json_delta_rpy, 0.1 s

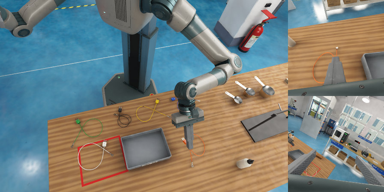R 628 -105 473, 39 91 -13, 89 -34 32, 128. L 434 619 54, 44 50 -74, 75 -66 0, 0. Camera 734 506 780, -48 -23 -85, -52 85 6

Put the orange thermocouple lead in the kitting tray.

{"right": {"position": {"x": -0.4, "y": -0.3, "z": 0.1}}, "left": {"position": {"x": 2.8, "y": -4.3, "z": 21.7}, "rotation": {"roll": 0.0, "pitch": 0.0, "yaw": -2.5}}}
